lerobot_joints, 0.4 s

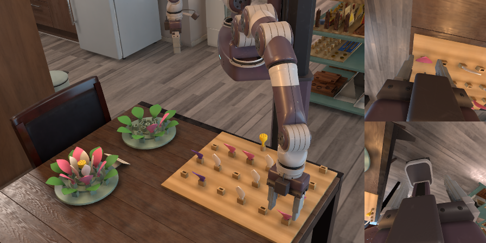R joints -11 4 25 126 0 25 11, 322 -136 212, 0 0 -100, 0 -100 0, 94. L joints 95 61 16 58 6 41 -47, 29 723 75, 6 8 -99, 79 -61 0, 58. Torso joints 711. Base. Camera 239 1498 872, 5 -84 -54, -100 -1 -7
{"right_j1.pos": -11.0, "right_j2.pos": 4.4, "right_j3.pos": 24.7, "right_j4.pos": 125.6, "right_j5.pos": 0.0, "right_j6.pos": 25.4, "right_j7.pos": 10.9, "right_grip.pos": 100, "left_j1.pos": 95.1, "left_j2.pos": 60.6, "left_j3.pos": 16.0, "left_j4.pos": 58.4, "left_j5.pos": 6.2, "left_j6.pos": 41.0, "left_j7.pos": -47.4, "left_grip.pos": 62, "t1.pos": 711.3, "forward.pos": 0.0, "left.pos": 0.0, "turn_left.pos": 0.0}

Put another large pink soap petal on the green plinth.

{"right_j1.pos": -10.9, "right_j2.pos": 4.4, "right_j3.pos": 24.7, "right_j4.pos": 125.6, "right_j5.pos": 0.0, "right_j6.pos": 25.4, "right_j7.pos": 10.9, "right_grip.pos": 100, "left_j1.pos": 95.2, "left_j2.pos": 61.8, "left_j3.pos": 16.4, "left_j4.pos": 57.9, "left_j5.pos": 6.4, "left_j6.pos": 39.5, "left_j7.pos": -47.7, "left_grip.pos": 62, "t1.pos": 711.3, "forward.pos": 0.1, "left.pos": -0.1, "turn_left.pos": 0.0}
